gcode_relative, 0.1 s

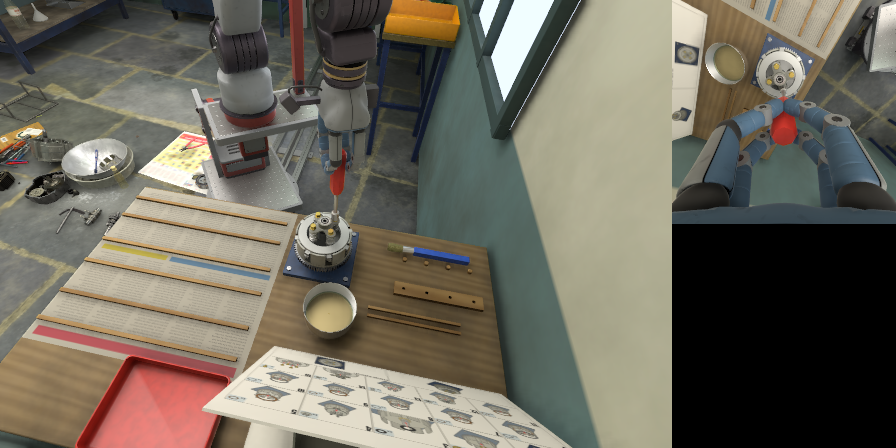R 837 33 263, 0 1 -100, -99 16 0, 0, tips 19 -7 145, 18 6 146, -18 7 145, -18 -7 145. Camera 1223 -175 626, -56 31 -77, 43 90 5

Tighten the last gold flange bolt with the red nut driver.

G91 G1 X0.8 Y-3.4 Z5.2
M100 (thumb) -0.3 -1.6 0.3
M100 (index) 0.0 1.1 1.0
M100 (middle) 0.0 1.1 0.1
M100 (ring) 0.0 -1.1 1.0
